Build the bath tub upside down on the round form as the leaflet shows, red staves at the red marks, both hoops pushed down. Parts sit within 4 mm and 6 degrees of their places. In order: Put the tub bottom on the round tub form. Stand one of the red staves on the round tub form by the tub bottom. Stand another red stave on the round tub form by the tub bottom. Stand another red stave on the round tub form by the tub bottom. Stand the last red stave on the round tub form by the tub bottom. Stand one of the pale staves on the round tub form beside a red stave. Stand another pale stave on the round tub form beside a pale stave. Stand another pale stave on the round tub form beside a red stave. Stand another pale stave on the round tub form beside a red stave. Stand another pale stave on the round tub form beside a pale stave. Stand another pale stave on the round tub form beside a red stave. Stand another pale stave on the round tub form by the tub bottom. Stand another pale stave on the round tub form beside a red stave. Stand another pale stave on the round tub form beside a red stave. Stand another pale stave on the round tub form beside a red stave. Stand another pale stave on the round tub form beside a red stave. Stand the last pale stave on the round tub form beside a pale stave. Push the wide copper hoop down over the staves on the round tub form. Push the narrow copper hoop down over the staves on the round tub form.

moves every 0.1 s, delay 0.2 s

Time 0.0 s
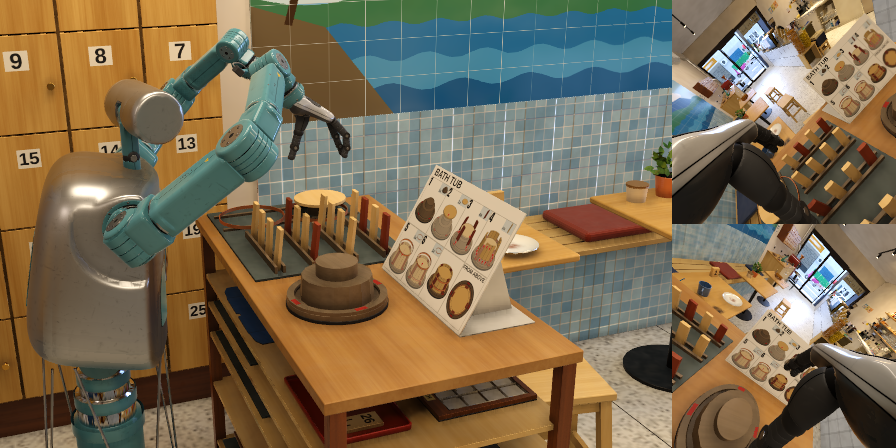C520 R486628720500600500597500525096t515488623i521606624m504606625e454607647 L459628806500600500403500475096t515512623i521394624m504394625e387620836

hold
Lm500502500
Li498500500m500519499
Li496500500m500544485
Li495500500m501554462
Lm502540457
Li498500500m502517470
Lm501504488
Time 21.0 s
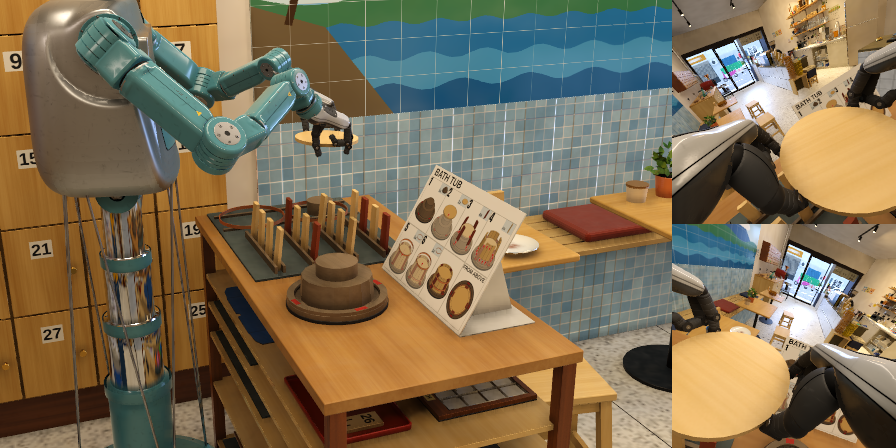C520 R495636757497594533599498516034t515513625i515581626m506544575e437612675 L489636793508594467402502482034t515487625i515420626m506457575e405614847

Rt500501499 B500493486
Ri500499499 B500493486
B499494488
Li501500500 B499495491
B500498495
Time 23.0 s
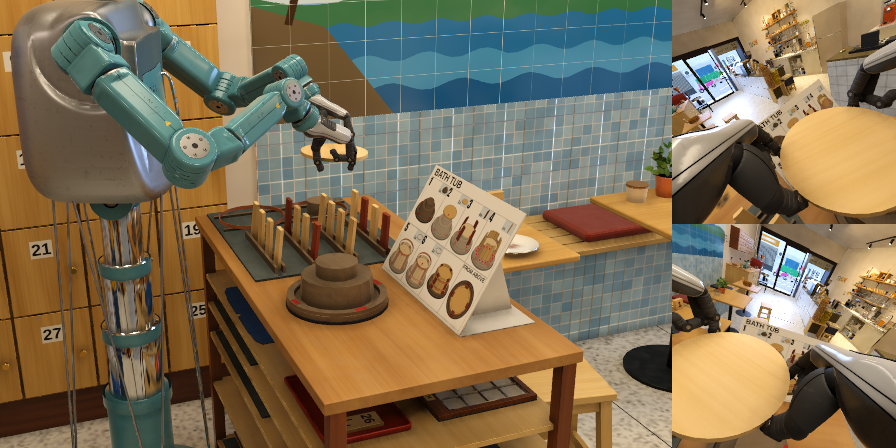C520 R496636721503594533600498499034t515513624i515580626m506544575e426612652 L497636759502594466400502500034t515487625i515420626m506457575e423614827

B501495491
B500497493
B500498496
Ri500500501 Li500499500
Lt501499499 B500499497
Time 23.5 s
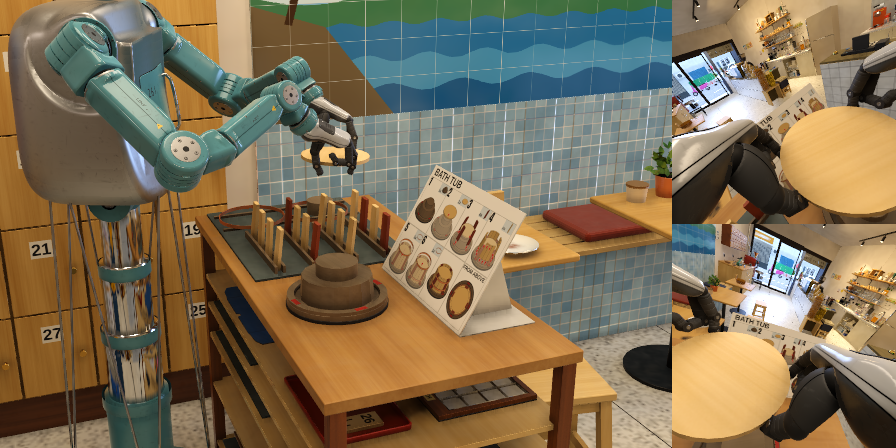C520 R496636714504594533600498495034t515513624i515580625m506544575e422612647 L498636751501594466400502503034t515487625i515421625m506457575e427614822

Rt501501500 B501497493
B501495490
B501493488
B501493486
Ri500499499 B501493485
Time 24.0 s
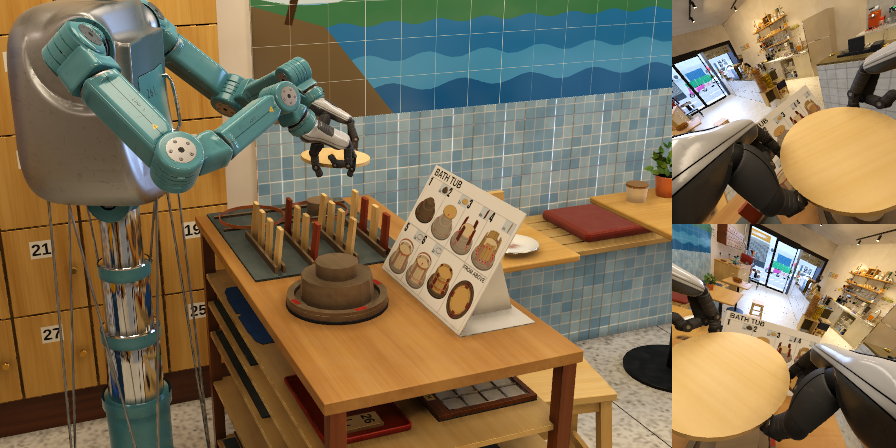C520 R496636709504594533600498493034t515513624i515581626m506544575e421612644 L498636747500594466400502506033t515486624i515420625m506457575e428614819

Lt500500501 B501494487
Rt500500501i501499500 B501495491
B501497495
Lt501500500
hold
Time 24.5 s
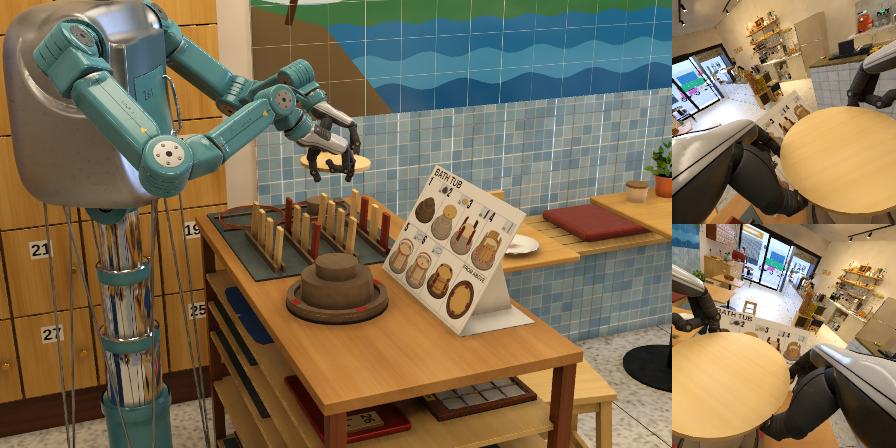C520 R495636701506594533599498488034t515513624i515580625m506544575e417612638 L499636738499594466401502510034t515486624i515420625m506457575e433614813

Li500500501
L500500500
Rt501501499 Lt501500500
hold
Ri499500500
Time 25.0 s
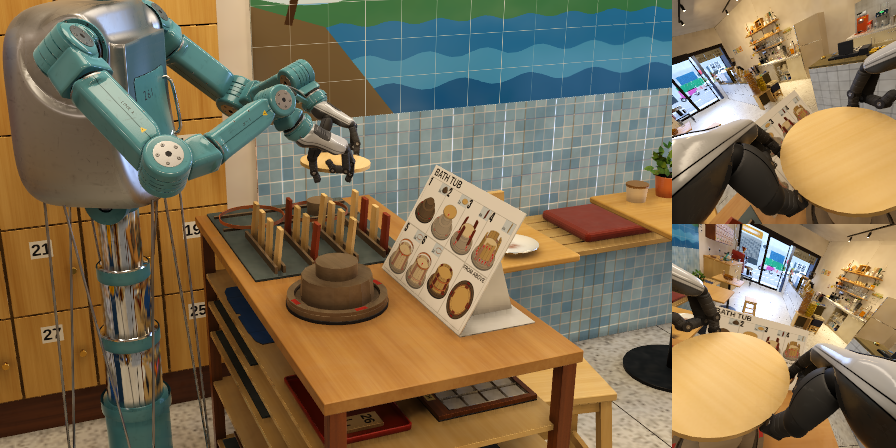C520 R495636700506594533599498488034t515513625i516580625m506544575e417612638 L499636737499594466401502510034t515487624i515419626m506457575e433614812

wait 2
Rt500499500
L500501500
R500507500i501499500 L500507500
R500516500500500499500 L500515500500500499500
R500525500 L500524499
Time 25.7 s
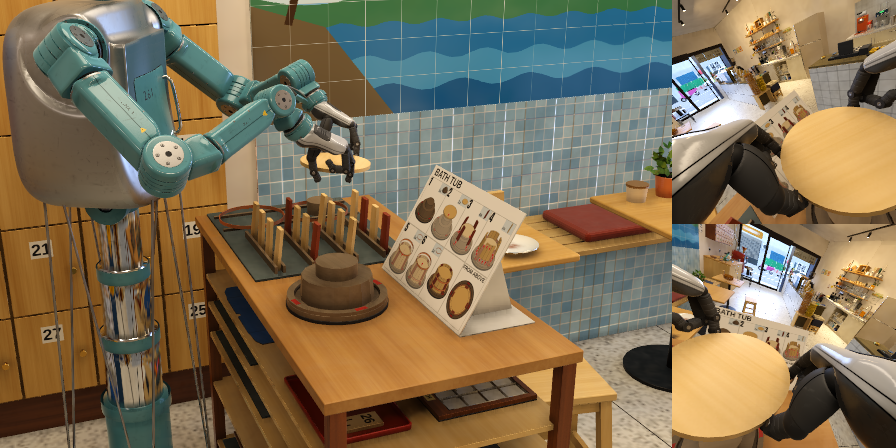C520 R495636700506594533599498488034t515513624i515580625m506544575e417612638 L499636737499594466401502510034t515487624i515419626m506457575e433614812

R500531499500500499500 L500530499500500499500
R500534500501500498500 L500533500501500499500
R499535500 L500533500501500498500i500500499
R499535500500500498500 L500534500500500498500
R500534500500500498500 L499534500500500498500
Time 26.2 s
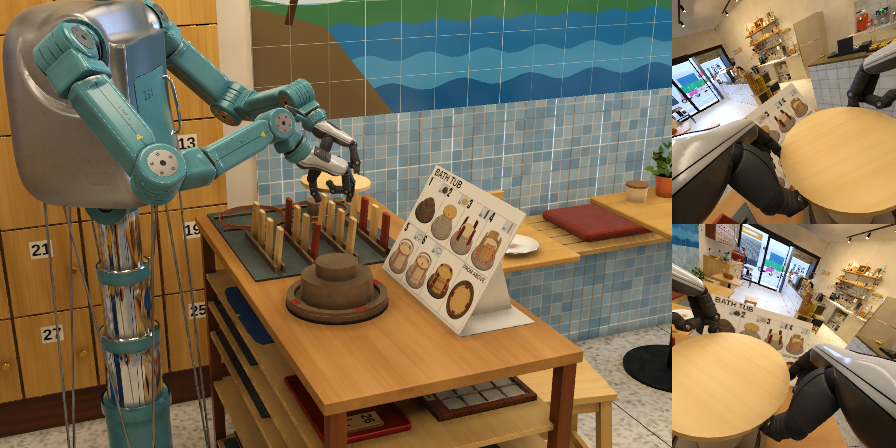C520 R495649700508594533599496488034t515513624i515580625m506544575e412617639 L499649737500594467401503511034t515487624i515419626m506457575e429619812

R500534500i500501500 L500534499
R500535499501500499500 L500534499500500498500
R500535499501500498500e494507506 L500534500
R500534500500500498500 L500533500501499498500
R500534500500500498500i500499500 L500533499
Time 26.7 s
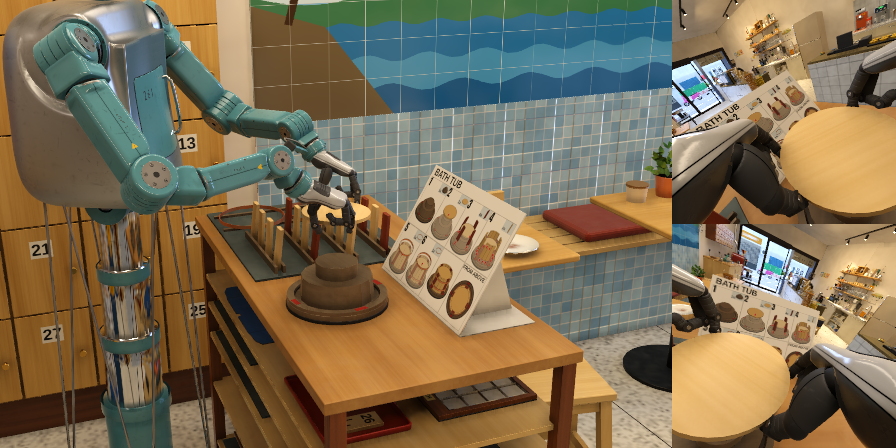C520 R495668700510594534599494488034t515513624i515581625m506544575e407622642 L499667737503594467401506511034t515487624i515419625m506457575e423624809

R499534500 L500533500e497505491
R500531500 L499531500500500499500e498503492
R500528500 L500528500t500499500e498503491
R500519500 L500519500e498503492
R499508500 L500508500
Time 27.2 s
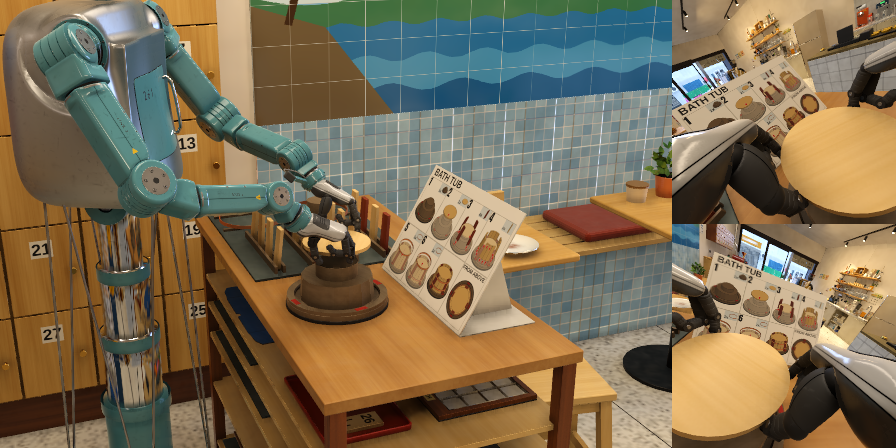C520 R495686700512593535599492488034t515513624i515581625m506544575e405626647 L499685737505595468401508510034t515487624i515419625m506457575e421627805

R500501500
hold
hold
hold
hold
R500504499500500499500 L500504499
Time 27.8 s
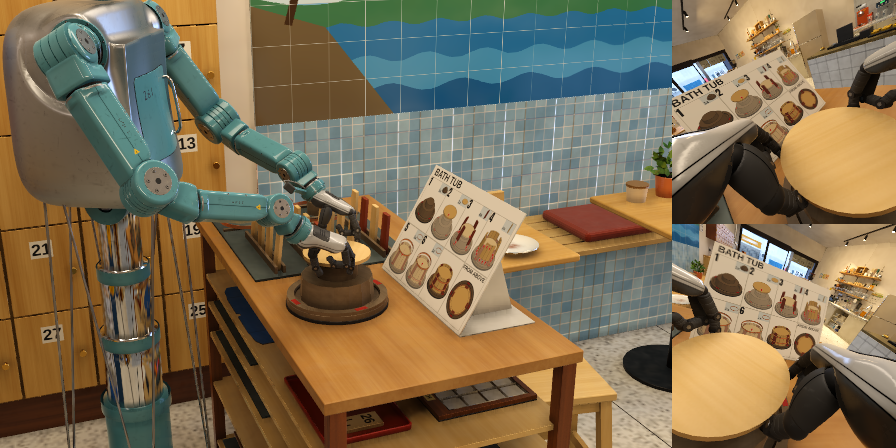C520 R495691700512593534599492488034t515513624i515580625m506544575e405626650 L499690737505595468401509510034t515487624i515419625m506457575e420628802

R500508499 L500508499
R500510500 L500509499
R500508500 L500508500t501500500
R500505500i501499500 L500505500
R500502500 L500503500
R500501500
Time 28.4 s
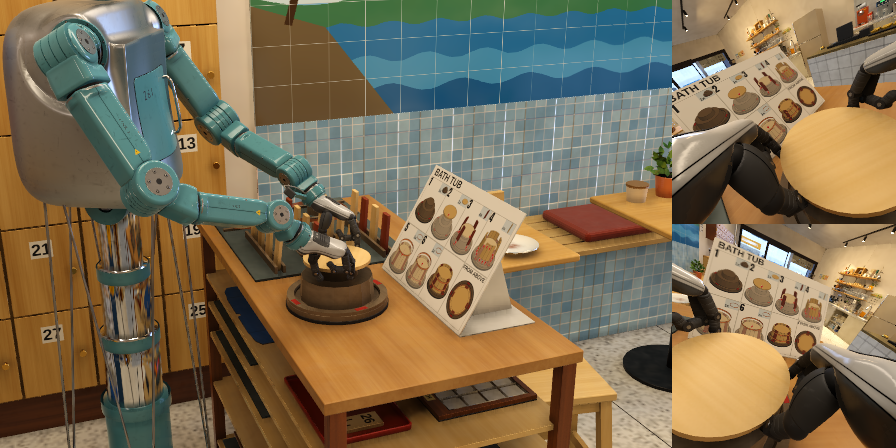C520 R495694699513593535599491488034t515513624i515580625m506544575e405627652 L499693736505595468401509510034t515487624i515419625m506457575e420628801

Ri500499500
hold
hold
R499500496 L501500504
R499499492 L501499509
R499494489i500501500 L501494511t499500500
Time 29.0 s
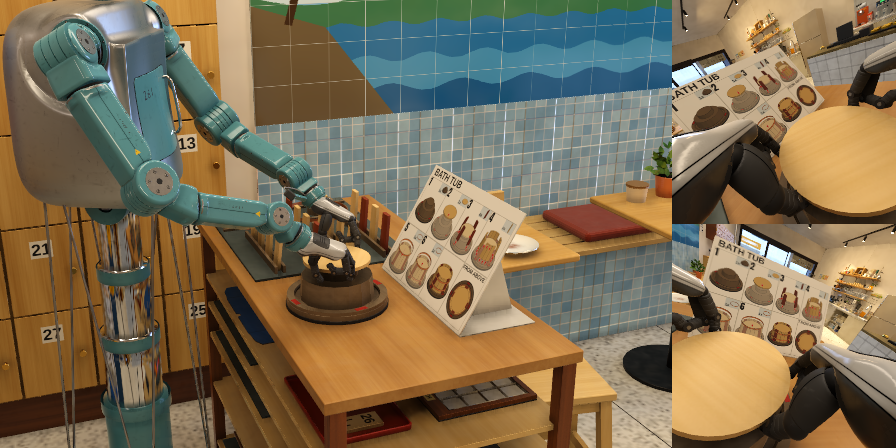C520 R495695699513593535599491488034t515513624i516580625m506544575e405627652 L499694736505595468401509510034t515487624i515419625m506457575e420628800

R499487489 L501488511
R498474489 L501476509
R495463488499500501500 L501467508501500500500
R489460483497499501500e494488466 L501467508504500499500
R483463476495498502500 L500473508506500499500
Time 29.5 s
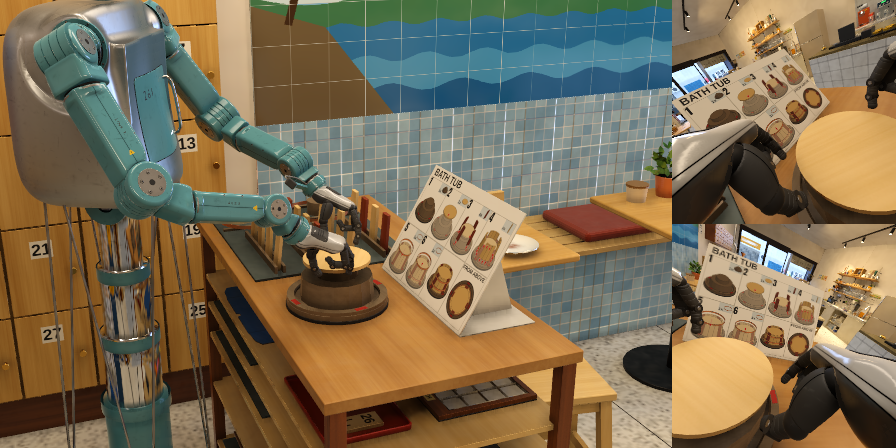C520 R494687694513593534599491488034t515513624i516580625m506544575e404626645 L500687742505595468401509510034t515487624i515419625m506457575e420627806

R477469469493497503500 L501482508507500500500
R472474465491497504500 L501489508508499500500
R470477463491497504500 L501493508509499499500
R470477463491497503500 L501493508509499499500
R470477463490496503500 L501493509509499499500
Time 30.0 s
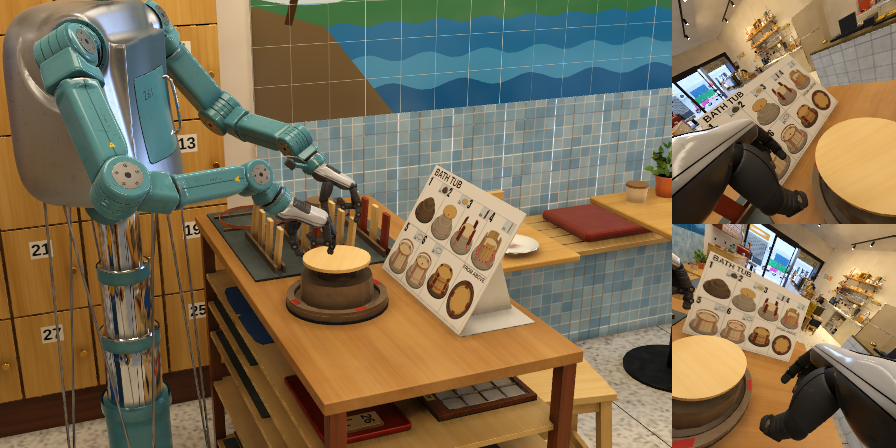C520 R483670679508597523600494492034t515513624i516580625m506544575e398618626 L500676747507598480401509510034t515487624i515419625m506457575e422624811

R469478463490496504500 L501493509509499499500
R470479463491497504500 L501493508509499499500
R472480465491497503500 L501493508509499499500e506495501
R478484472493497502500 L500495506507500499500
R485489480495498502500 L501497505505500500500
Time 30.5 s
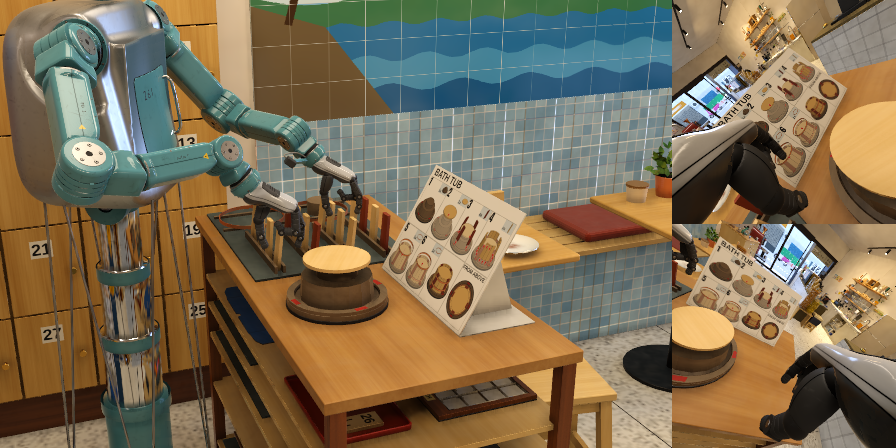C520 R467658658502600506600498499034t515513624i516580625m506544575e387605609 L501672752509600496401509510034t515487624i515419625m506457575e423623811

R492494490
R498498497499500501500
L500500500
hold
R500500500
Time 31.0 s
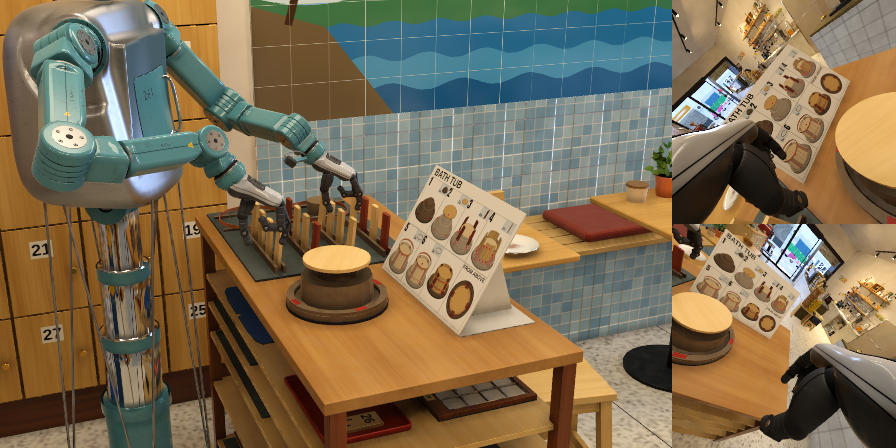C520 R461654651500600500600500502034t515513624i516580625m506544575e381597602 L501671754509600502401509510034t515487624i515419625m506457575e425622812

Lt500503500i501496501m500500503
Lt500510501i502488502m499496521
Lt501515501i504484501m498473543
Lt501521499i505481498m498448544
Lm499449526
Lt500509498m500468507
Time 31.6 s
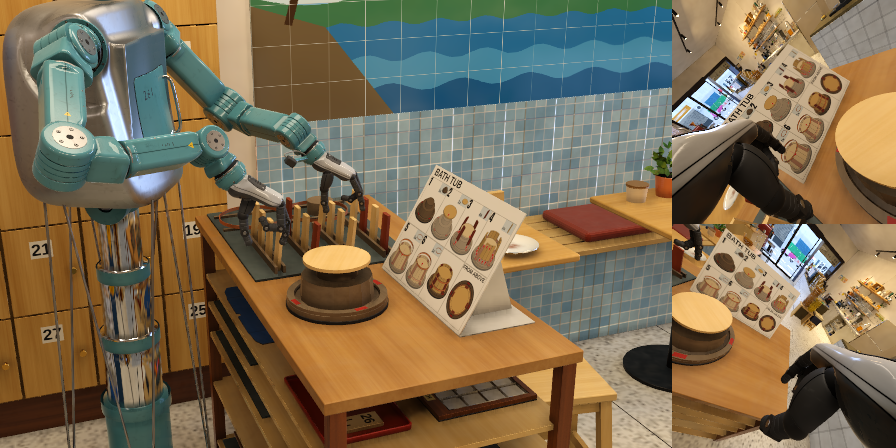C520 R461654651500600500600500502034t515513624i516580625m506544575e381597603 L501671754509600502401509510061t515499625i518405627m504443611e425622812

Li501498499m500484499
Lm500491499
Lt500501500
hold
Li500501501
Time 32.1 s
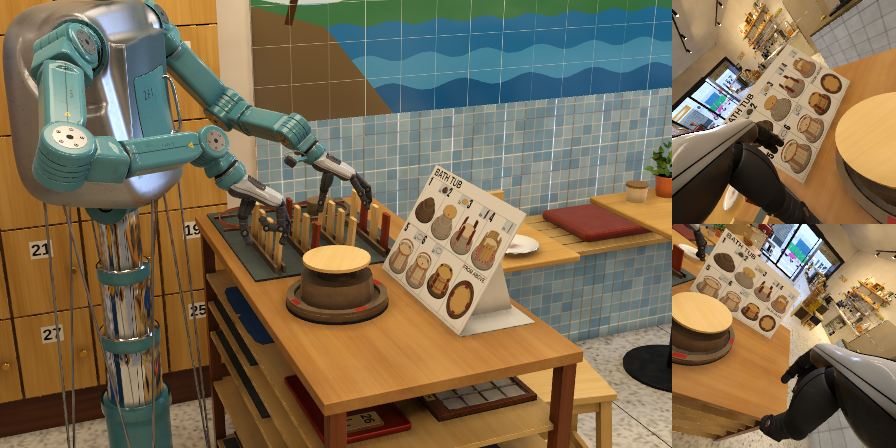C520 R461654651500600500600500501034t515513624i516580625m506544575e381597603 L501671754509600502401509510096t515512623i521395624m504395625e425622812

L499500501500499500500t500497501i500508501m500503500
L494500508500496501500t500491501i500513501m500509500
L488501518500492503500t500487501i500514500m500512500
L479504529499486506500t500487500i500512500m500512500
L473507538498480507500t500489500i500513500m500512500
L471513542498478508500t500488500i500513500m500512500
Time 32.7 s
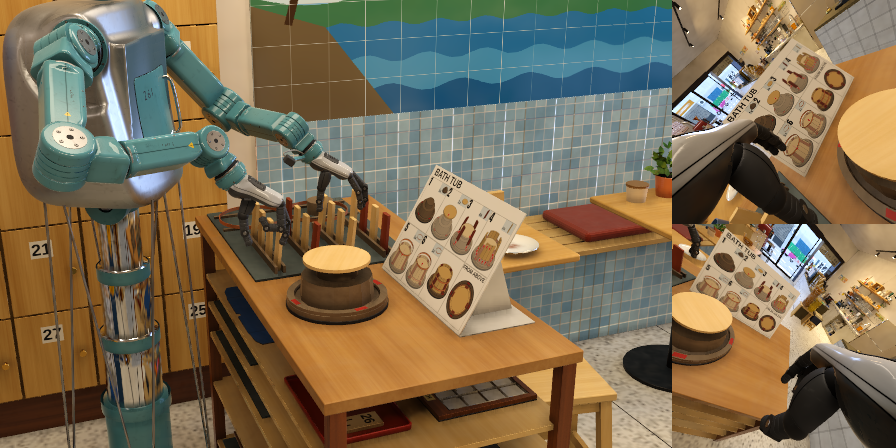C520 R461654651500600500600500502034t515513624i516580625m506544575e381597603 L499671757507600502400507505083t515503625i521408625m504402625e423622814

L474519539498479508500t500487500i500512500m500512500
L483524526498484506500t500489500i500511500m500512500
L492525511498489504500t500490500i500505500m500512500e494504499
L498518503t500491500i500504500m500505500
Lt500497500m500505500
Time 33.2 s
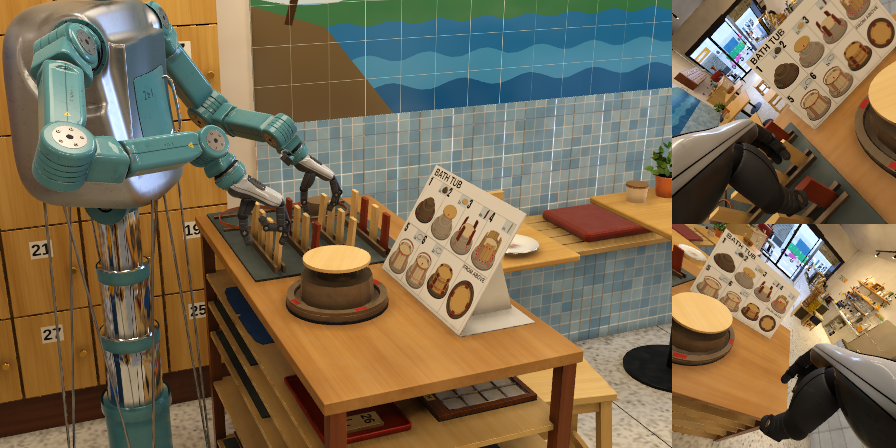C520 R461654651500600500600500502034t515513624i516580625m506544575e381597603 L486678775495600499404495472049t515486625i521425625m504420625e412625822

L500501500t500497500
Li500502500m500502500
Li501500500m500501500
Li500499500
L501501499t500497500i500502500m500503500
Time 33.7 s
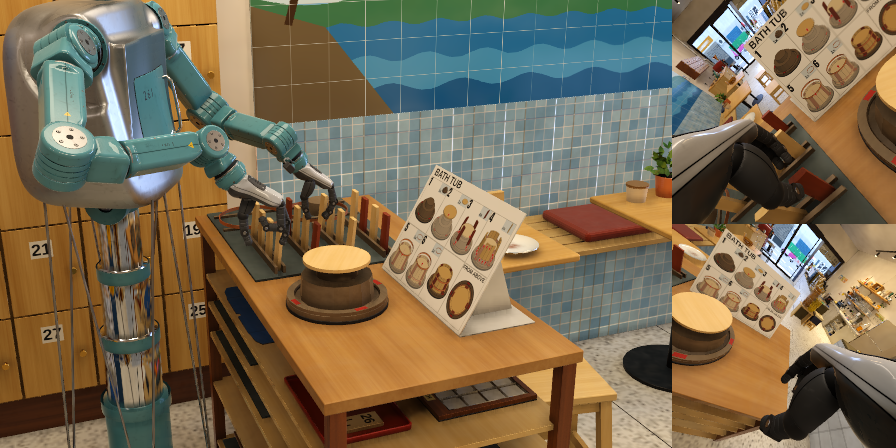C520 R461654651500600500600500502034t515513624i516580625m506544575e381597603 L484684777493600497406492466031t515477625i521432625m504430625e412625821

L500505499t500495500i500504500m500505500
L500510500501499500500t500494500i500504500m500505500
L500513500t500495500i500504500m500505500
L500512500t500495500i500504500m500505500
L499507500t500495500i500505500m500505500
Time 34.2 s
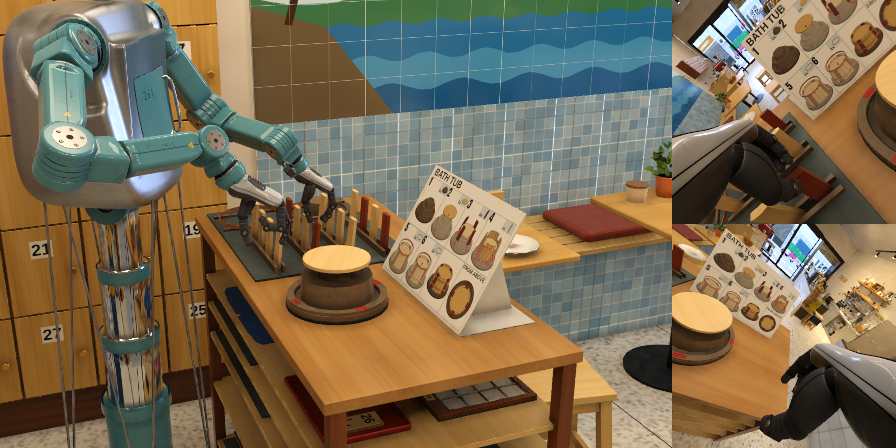C520 R461654651500600500600500501034t515513624i516580625m506544575e381597603 L485686777492600498407492465021t515471625i521435625m504435625e412626820

L500503500t500495500i500505500m500505500
Lt500495500i500505500m500505500
L500500500t499495500i500505500m500505500
Lt500500499m500500499
Lt500493498i500503499m500502499
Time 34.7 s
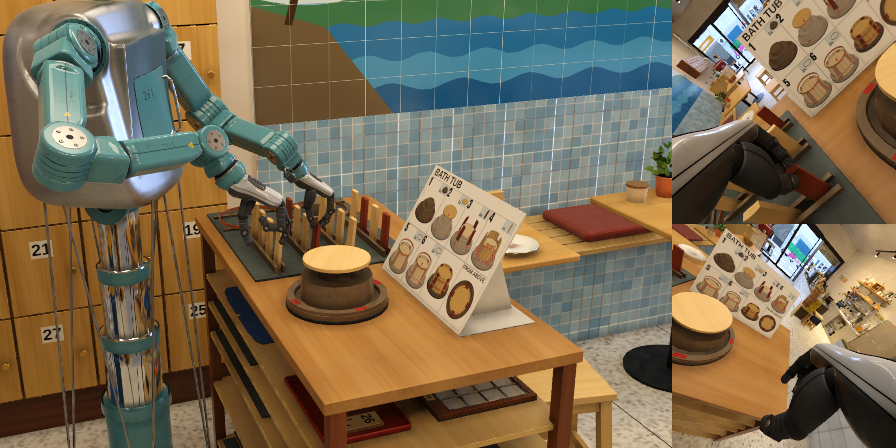C520 R461654651500600500600500502034t515513624i516580625m506544575e381597603 L485689776493600498407492465009t516465625i521442626m504442626e412627819

Lt501487495i499505497m500503498
Lt502483494i499508496m500505498
L500498500
L500489500m501506498
L500478500t501486496
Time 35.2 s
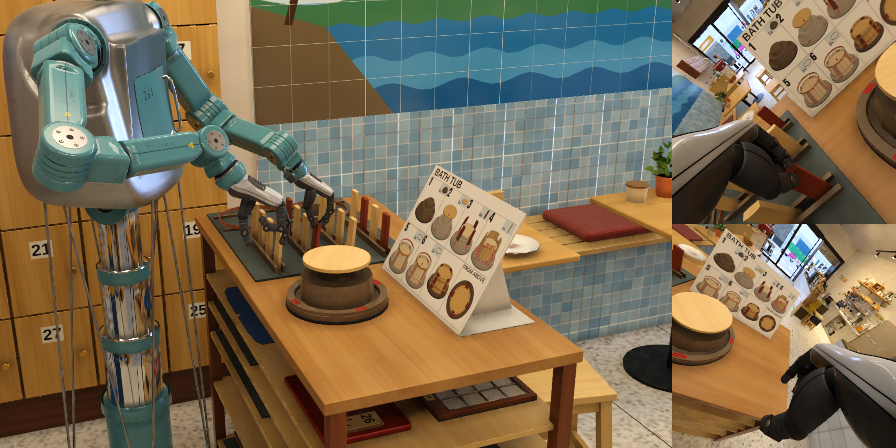C520 R461654651500600500600500502034t515513624i516580625m506544575e381597603 L484689777493600498407492465006t515463624i521442625m504442625e412627819

L500464500
L500452500500499500500
L501445499500498500500e512489508
L502445497500497500500e516489503
L510451489e523491490
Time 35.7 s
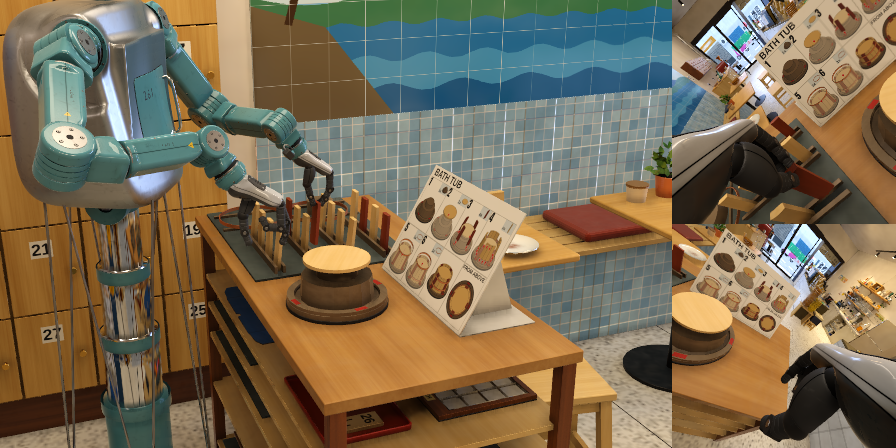C520 R461654651500600500600500502034t515513624i516580625m506544575e381597603 L484672776493600498407493464006t516463625i521442625m505443626e413624822

L519461477500498500500e530494475
L525476464501498500500e532496462
L526490454501498500500e530497454
L519496448500498499500e524496451
L510497446500498499500e518496451
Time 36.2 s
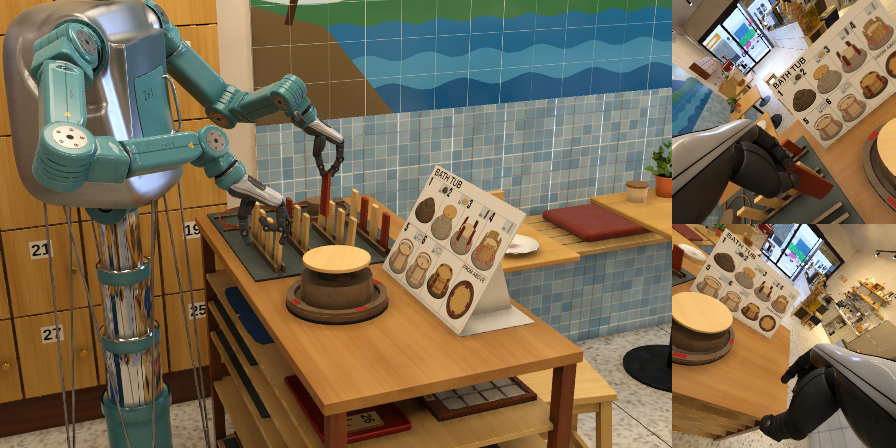C520 R461654651500600500600500501034t515513624i516580625m506544575e381597603 L493652765494600498408493461006t516463625i521442625m505443626e426620814

L499497445500498499500e511497453
L489499445500498499500e505499455
L482499446500498499500e500500458
L476499449500498499500e496500459
L472499451500498499500e497497464
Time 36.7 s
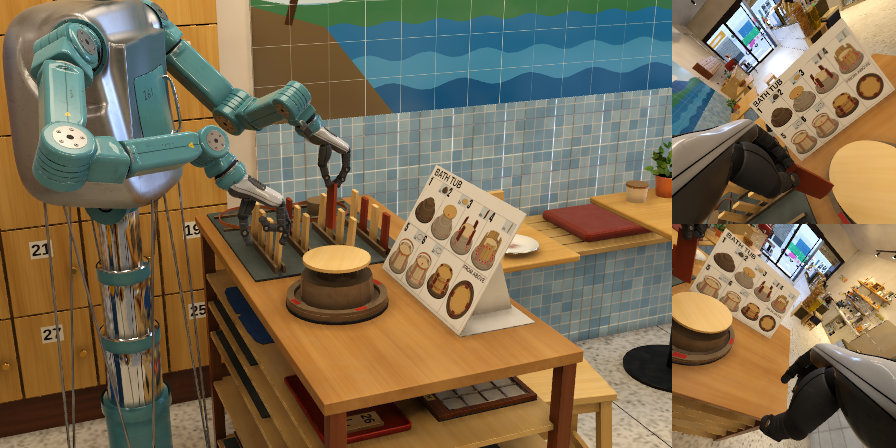C520 R461654651500600500600500501034t515513624i516580625m506544575e381597603 L494651736495600498410494457006t516463625i521442625m505443626e434619788

L469500452500498499500e502491469
L467502454500498499500e505486471
L469506457500498500500e504485472
L480524470500498500500e503489480
L491542485500498500500e502494490
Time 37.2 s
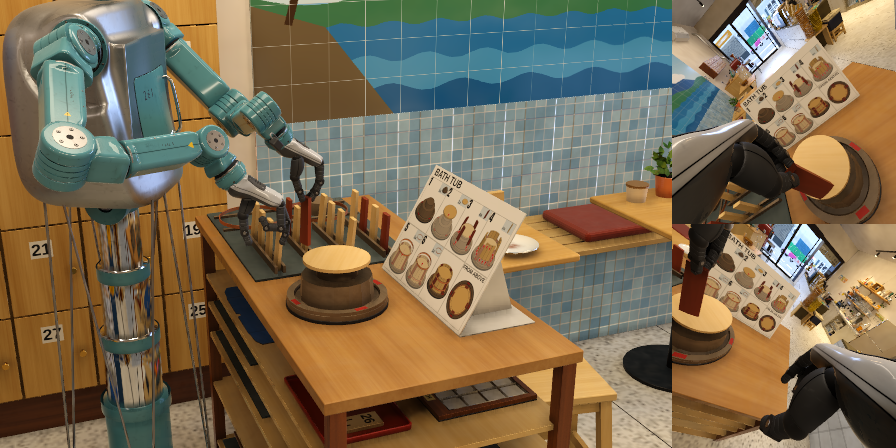C520 R461653651500600500600500501034t515513624i516580625m506544575e381597603 L478651710497600498412496453006t516463625i521442625m505443626e434615770

L500552497500498500500e501496496
L504552502e501496495
L504544503499499500500e499498495
L503532502e497501495
L501517501
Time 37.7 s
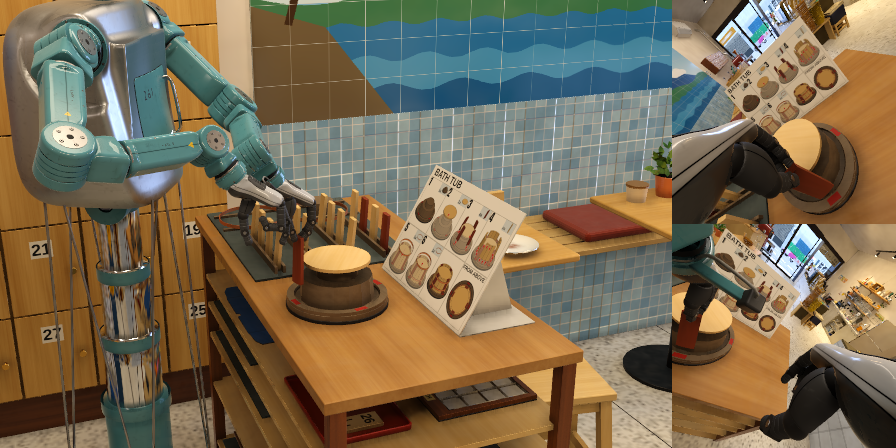C520 R461653651500600500600500501034t515513624i516580625m506544575e381597603 L475672705497600499413497451006t516463625i521442625m505443626e435611762

L500507500
hold
L500500500
hold
hold
L501501501501502502500
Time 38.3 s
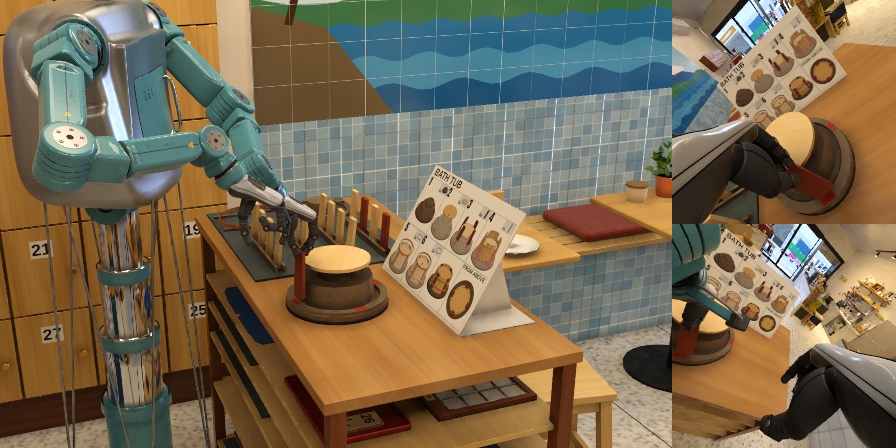C520 R461654651500600500600500502034t515513624i516580625m506544575e381597603 L476681705497600499413497450006t516463625i521442625m505443626e434612761

L501503501502504503500
L503504502502503502500
L505504503502502501500
L506505503
L505506503
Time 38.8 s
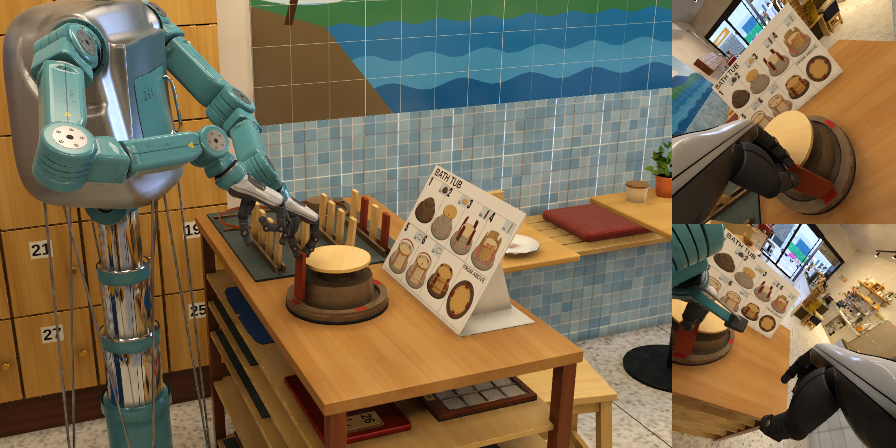C520 R461654651500600500600500501034t515513624i516580625m506544575e381597603 L476682706494600501412495453006t516463625i521442625m505443626e434611760

L503507502
L501508501
L500506500
L500503500
Lt501486495m500506497
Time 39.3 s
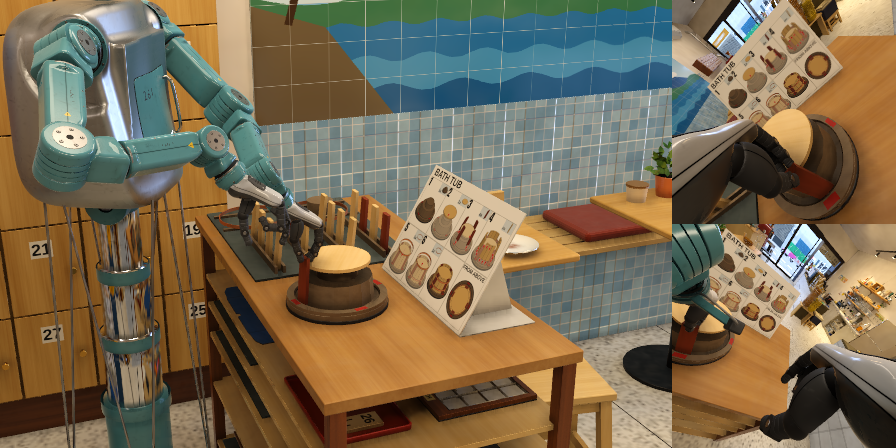C520 R461654651500600500600500501034t515513624i516580625m506544575e381597603 L478686707494600502411496454006t516463625i521442625m505443626e433612759

hold
hold
Lt500493498i500504499m500503499
Lt499500500i500501500m500500501
Lt500501500i500499500m500499500
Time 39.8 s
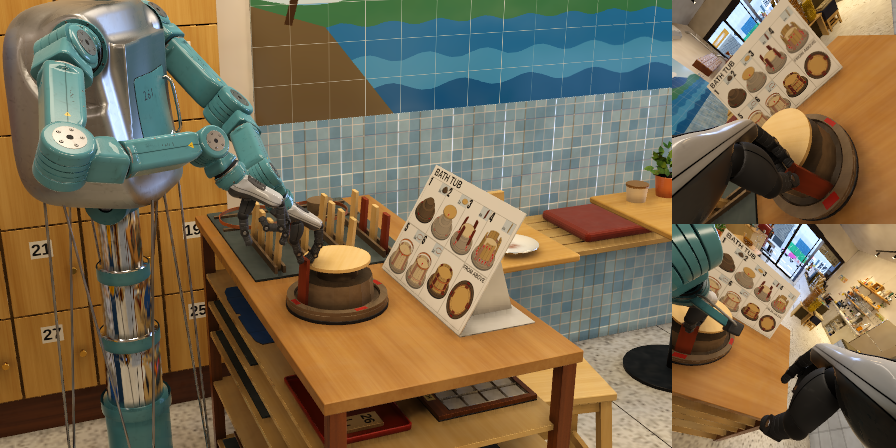C520 R461654651500600500600500502034t515513624i516580625m506544575e381597603 L478686707494600502411496454006t516463625i521442625m504443625e433612759

Lt500501500i500498500m500498500
Lt500501500i500498500m500498500
Lt500502500i500497500m500497500
Lt500506500i500495500m500495500
Lt500505499i500496500m500496499
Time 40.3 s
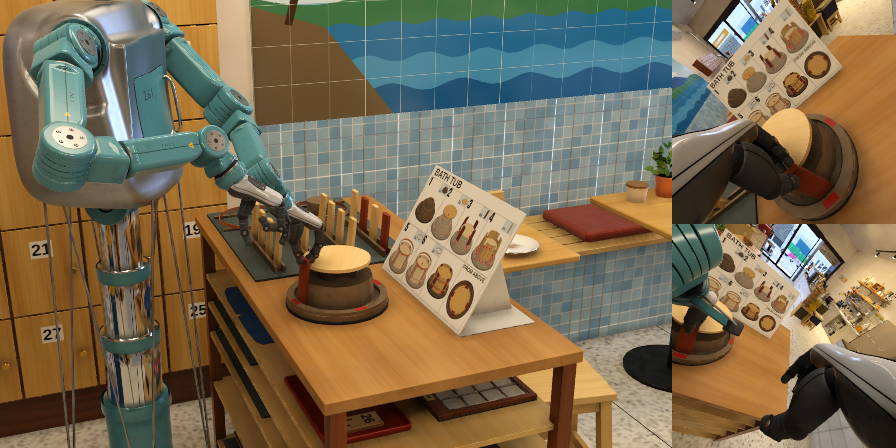C520 R461654651500600500600500502034t515513624i516580625m506544575e381597603 L478686707494600502411496454011t515466625i521440625m504440626e433612759

Li500498500
Lt500501500
hold
hold
L500490500t500505500i500495500m500495500
L501480502
